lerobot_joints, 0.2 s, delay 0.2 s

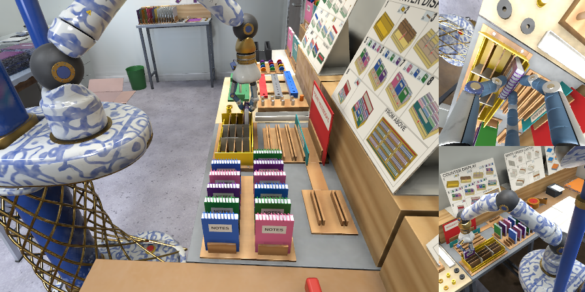R joints -43 44 -21 92 19 47 15, 517 239 102, 2 0 -100, 100 -2 2, 27, tips 0 -19 148, 19 13 147, -19 13 147. Torso joints 575. Base. Camera 498 -624 507, -9 83 -55, 100 6 -6
{"j1.pos": -42.6, "j2.pos": 44.3, "j3.pos": -21.1, "j4.pos": 91.7, "j5.pos": 19.4, "j6.pos": 46.9, "j7.pos": 15.2, "grip.pos": 19, "thumb_x.pos": 0.0, "thumb_y.pos": -18.7, "thumb_z.pos": 147.8, "index_x.pos": 18.8, "index_y.pos": 13.0, "index_z.pos": 147.1, "middle_x.pos": -18.6, "middle_y.pos": 12.9, "middle_z.pos": 147.5, "t1.pos": 574.5, "forward.pos": 0.0, "left.pos": 0.0, "turn_left.pos": 0.0}

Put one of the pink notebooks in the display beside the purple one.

{"j1.pos": -39.7, "j2.pos": 37.0, "j3.pos": -21.6, "j4.pos": 97.6, "j5.pos": 17.0, "j6.pos": 47.6, "j7.pos": 1.4, "grip.pos": 26, "thumb_x.pos": 0.0, "thumb_y.pos": -27.8, "thumb_z.pos": 147.1, "index_x.pos": 23.4, "index_y.pos": 14.0, "index_z.pos": 146.6, "middle_x.pos": -23.3, "middle_y.pos": 13.8, "middle_z.pos": 146.8, "t1.pos": 574.3, "forward.pos": 0.0, "left.pos": 0.0, "turn_left.pos": 0.0}
